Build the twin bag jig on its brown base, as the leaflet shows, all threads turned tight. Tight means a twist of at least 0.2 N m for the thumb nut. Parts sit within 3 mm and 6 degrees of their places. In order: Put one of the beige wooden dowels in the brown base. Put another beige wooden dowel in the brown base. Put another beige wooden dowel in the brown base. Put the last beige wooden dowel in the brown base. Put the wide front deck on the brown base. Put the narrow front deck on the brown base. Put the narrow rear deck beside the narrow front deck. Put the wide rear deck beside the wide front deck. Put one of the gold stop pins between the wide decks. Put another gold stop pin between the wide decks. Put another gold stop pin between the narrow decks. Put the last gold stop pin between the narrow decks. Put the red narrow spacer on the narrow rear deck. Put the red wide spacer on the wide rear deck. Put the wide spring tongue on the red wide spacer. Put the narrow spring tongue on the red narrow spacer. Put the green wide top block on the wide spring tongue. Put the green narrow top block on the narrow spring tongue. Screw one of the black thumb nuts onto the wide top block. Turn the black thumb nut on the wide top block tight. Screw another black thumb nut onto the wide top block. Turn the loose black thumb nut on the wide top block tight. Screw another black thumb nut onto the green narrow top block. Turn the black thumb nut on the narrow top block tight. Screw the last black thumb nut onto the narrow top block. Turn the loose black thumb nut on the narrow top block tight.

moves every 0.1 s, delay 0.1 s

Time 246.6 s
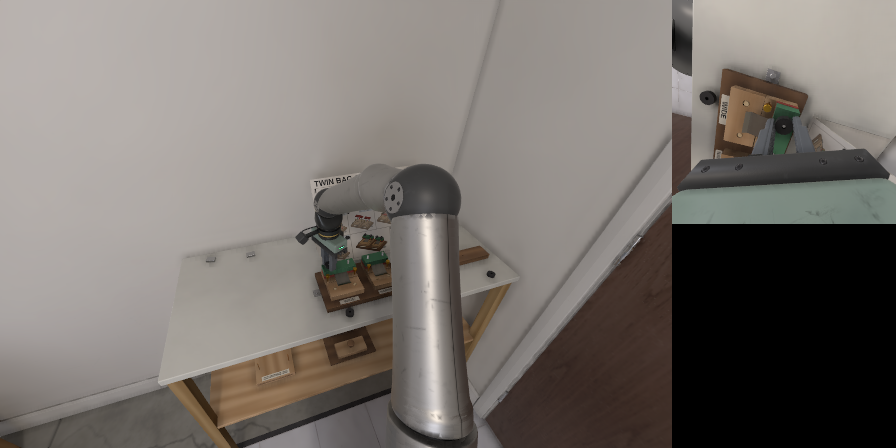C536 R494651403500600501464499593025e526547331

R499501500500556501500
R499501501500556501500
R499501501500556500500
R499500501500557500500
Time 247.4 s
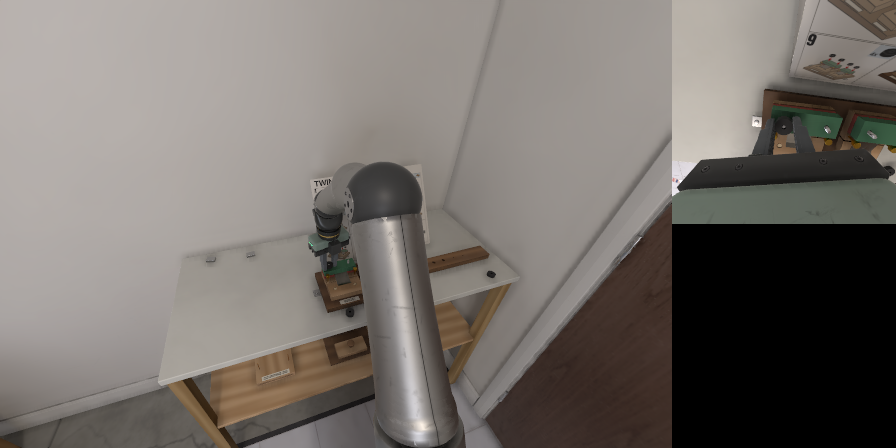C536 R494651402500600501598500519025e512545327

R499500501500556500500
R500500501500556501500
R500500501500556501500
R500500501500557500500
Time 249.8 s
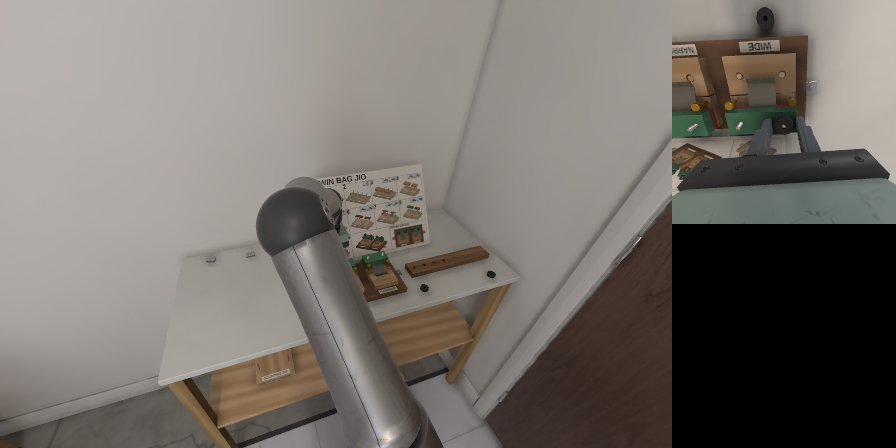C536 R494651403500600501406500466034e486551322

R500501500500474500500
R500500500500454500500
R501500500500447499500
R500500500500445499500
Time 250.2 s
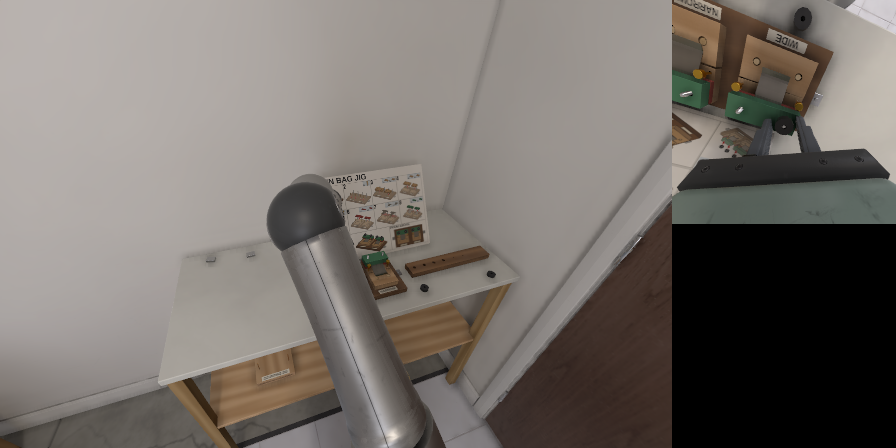C536 R494651403500600501450501414034e491549323

R499500500500445500500
R500500500500445500500
R500500500500445500500
R500500500500445500500
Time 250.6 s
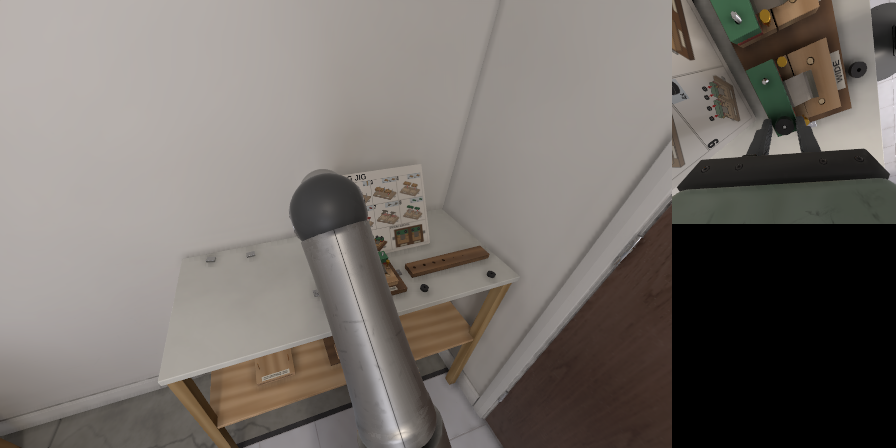C536 R494651403500600501522501403034e499547324

R501500500500446500500
R500500500500445500500
R500500500500445500500
R500500500500446500500
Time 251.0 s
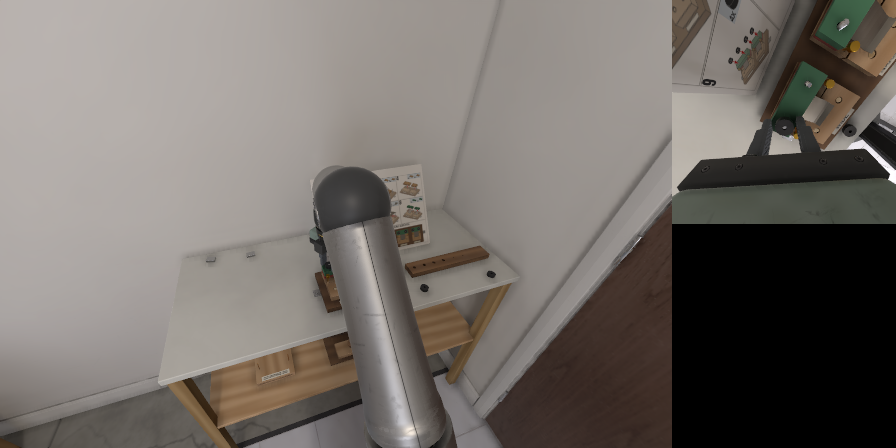C536 R494651403500600501592501462034e506546326

R500500500500445500500
R500500500501445499500
R500500500501446499500
R500500500500445500500
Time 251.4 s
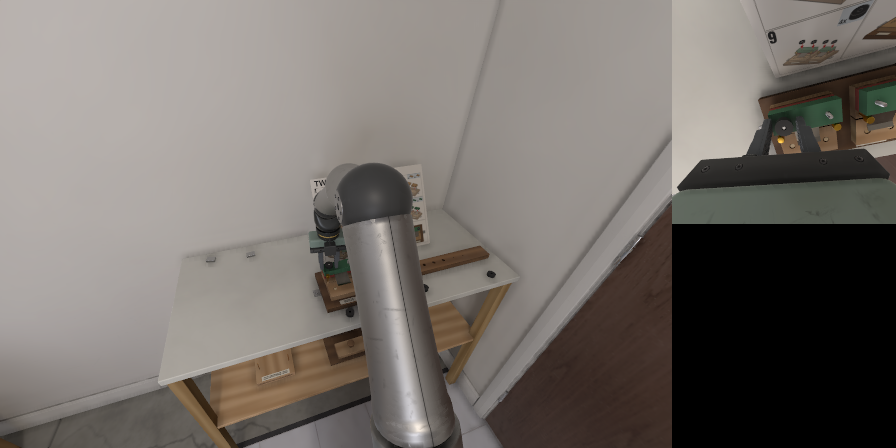C536 R494651403500600502590500544034e513545327

R500500500500445500500
R500500500500445499500
R500500500500445499500
R500500500500445500500
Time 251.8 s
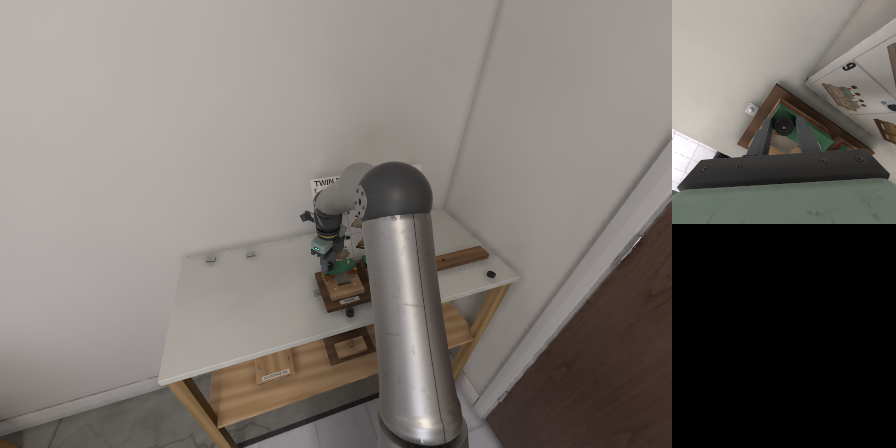C536 R494651403499600501525499597034e519546329

R500500500500445500500
R500500500500445500500
R500500500500446500500
R500500500501446499500
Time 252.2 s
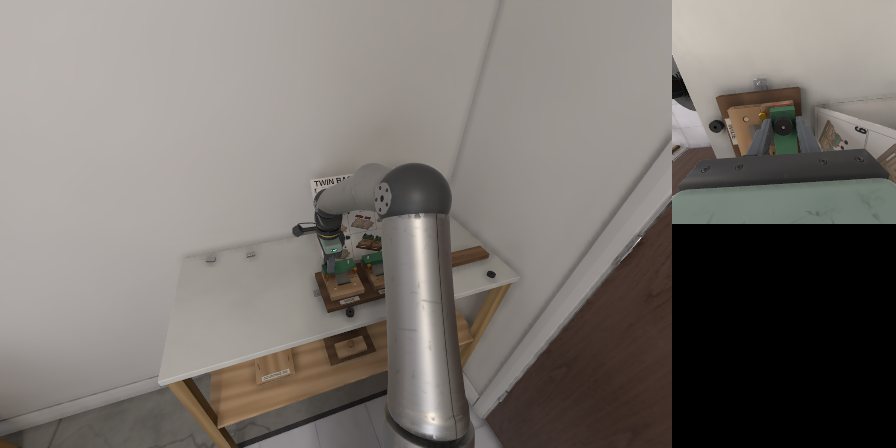C536 R494651403499600500453499588034e527547331

R500500500501445499500
R500500500500445500500
R500500500500445500500
R500500500500451500500
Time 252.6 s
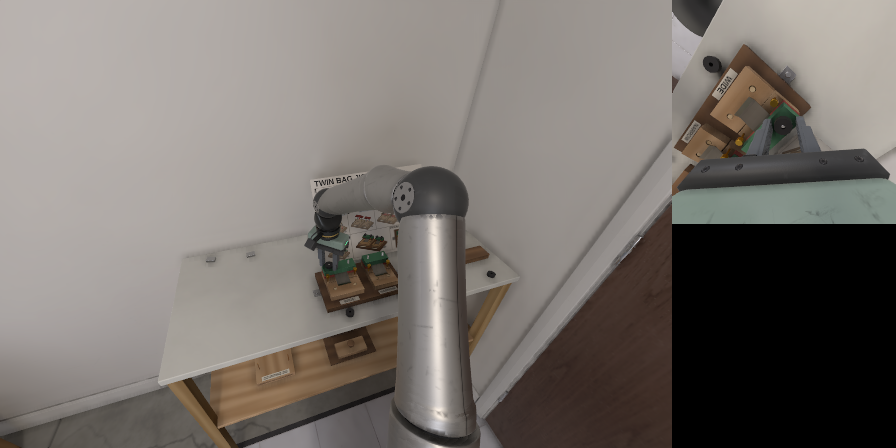C536 R494651403500600501403500522034e534550333

R500500500500471500500
R500501500500491500478
hold
R500500500
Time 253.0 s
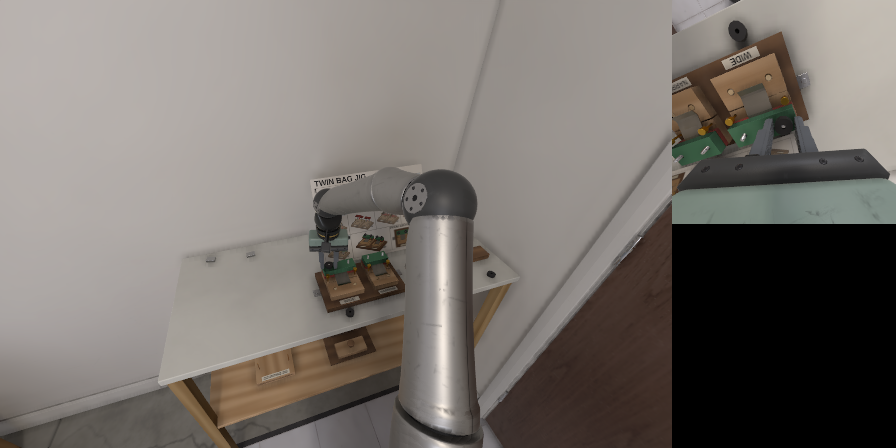C536 R494651403500600500400500496025e536551334

hold
R500500500500506500500
R499500500500528500500
R499500500500548501500
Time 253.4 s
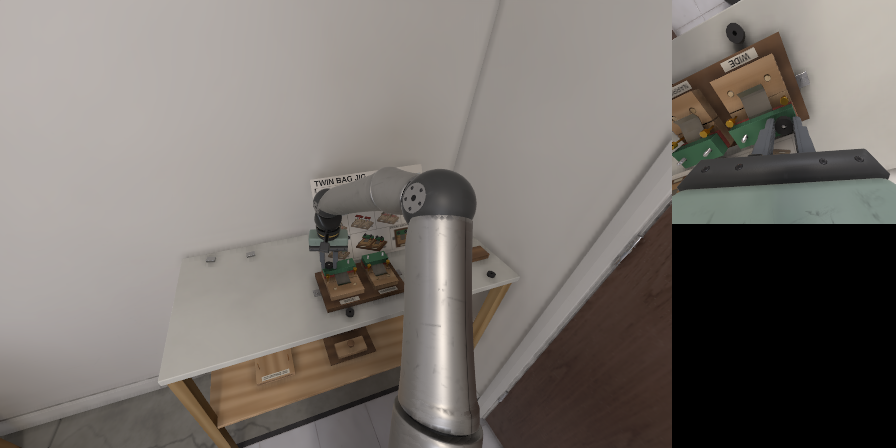C536 R494651403500600501401500516025e534550333

R499500500500556501500
R499500500500558501500
R499500500500558501500
R499500500500558501500
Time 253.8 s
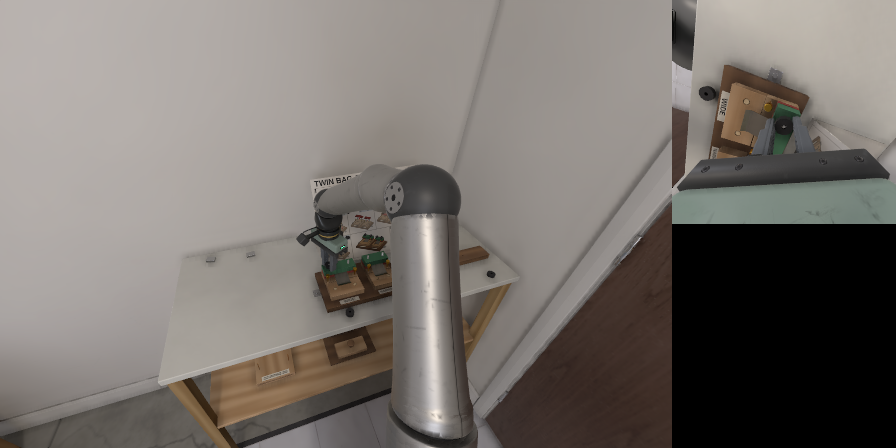C536 R494651403499600501449499586025e527547331

R499500500500558501500
R499500501500558500500
R499500501500558500500
R499500501500557501500
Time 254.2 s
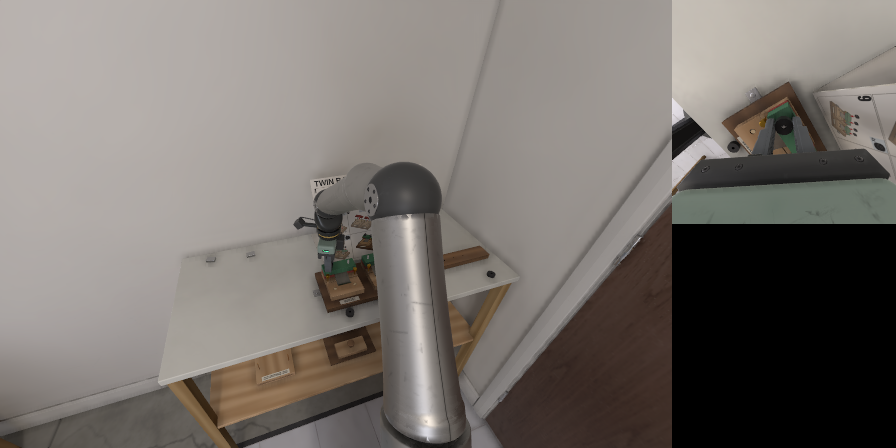C536 R494651402500600501535499593025e519546329

R499500501500557501500
R499500501500558501500
R499500501500558501500
R499500502500558501500
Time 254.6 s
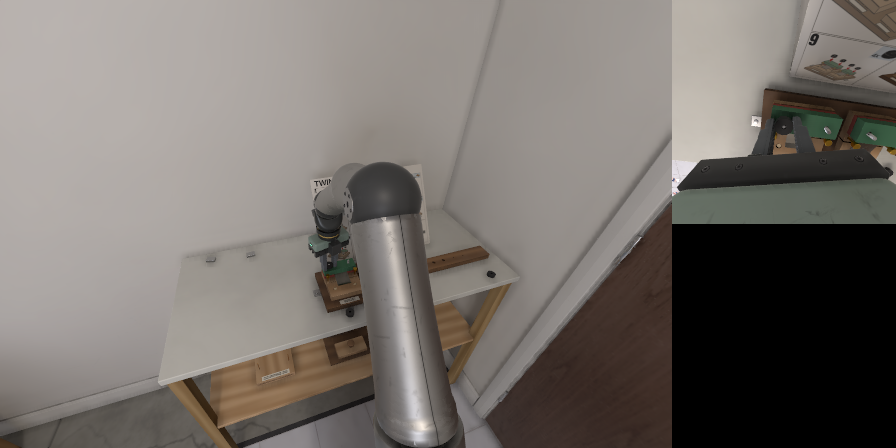C536 R494651402500600501595500531025e512545327

R499500502500558501500
R499500502500558501500
R500500502500558500500
R500500502500554500500
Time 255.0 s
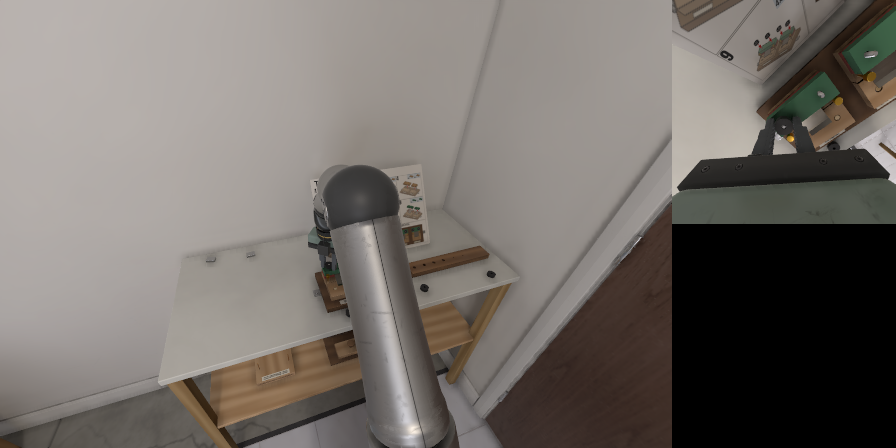C536 R494651402500600501584500446025e505546326

R500500501501541500500
R499500500501527501500
R499500500500521501500
R500500501500520500500
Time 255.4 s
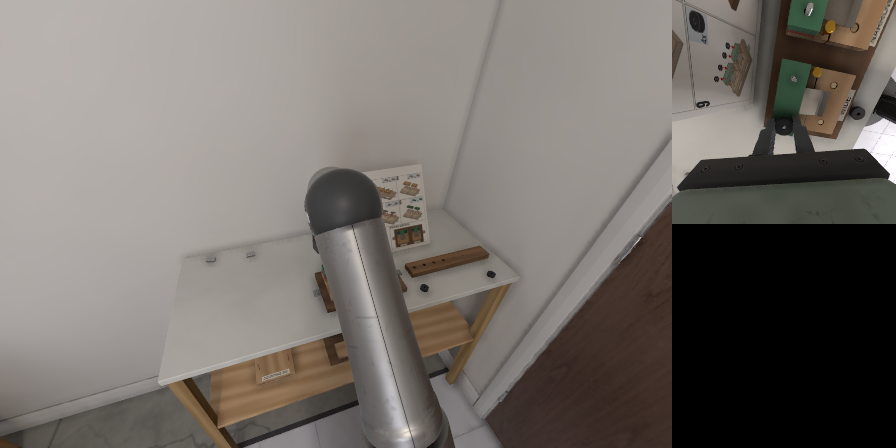C536 R494651402500600501548501412024e501546325

R499500501500520500500
R499500501500521500500
R500500501500521500500
R500500501500521500500
